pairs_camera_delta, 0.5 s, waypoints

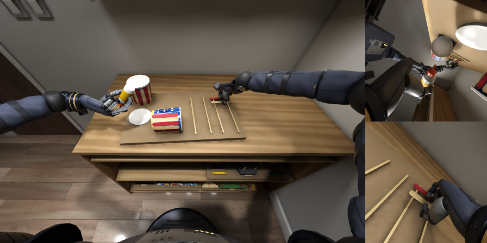R 210 -112 726, 0 62 78, -14 -78 62, 7, tips 18 31 106, 18 63 107, 6 43 75, -10 40 66, -21 39 60. L -216 -95 507, 77 -57 29, -63 -76 15, 29, tips 15 -23 125, 24 -67 125, 6 -69 126, -10 -43 55, -22 -42 50. Base. Head 1 50. Camera 520, 0 -64 -77

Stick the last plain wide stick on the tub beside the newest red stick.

R: position x=+1 y=+7 z=+12 rotation rx=+0.0 ry=-0.3 rz=-0.4 grip=-1 thumb thumb_x=+0 thumb_y=+0 thumb_z=+0 index index_x=+0 index_y=+0 index_z=+0 middle middle_x=+0 middle_y=+0 middle_z=+0 ring ring_x=+0 ring_y=+0 ring_z=+0 little little_x=+0 little_y=+0 little_z=+0 | L: position x=+0 y=+0 z=+0 grip=-15 thumb thumb_x=+0 thumb_y=-10 thumb_z=-2 index index_x=-1 index_y=+5 index_z=-1 middle middle_x=+0 middle_y=+5 middle_z=-1 ring ring_x=+0 ring_y=+0 ring_z=+0 little little_x=+0 little_y=+0 little_z=+0 | head pan=-0.1 tilt=+0.0
